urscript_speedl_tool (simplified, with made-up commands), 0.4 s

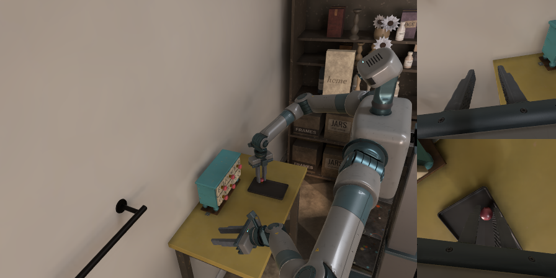R 171 1172 1376, 0 100 0, 92 0 40, 25. L -67 969 823, -79 43 44, 49 0 87, 48. Base. Camera 1199, -6 53 84, 99 11 0

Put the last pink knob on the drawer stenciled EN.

right: speedl(in_tool([0.001, -0.003, -0.013, 0.07, 0.09, -0.33]), a=5)
right: rq_move(222)
left: speedl(in_tool([0.000, 0.000, 0.000, 0.00, 0.00, 0.00]), a=5)
left: rq_move(159)
set_base([0.000, 0.000, 0.000])
